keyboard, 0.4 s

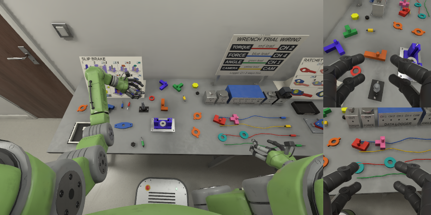R 472 624 194, 3 67 74, 100 0 -4, 55, tips 18 -36 146, 18 35 146, -18 35 146, -18 -36 146. L -128 614 521, 77 63 14, 18 0 -98, 39, tips 18 28 146, 18 -28 147, -18 -28 147, -18 28 147. Base. Head 2 57. Camera 824, 0 84 55, 100 0 0

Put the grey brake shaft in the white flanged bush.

R> f42 L> f42 w1
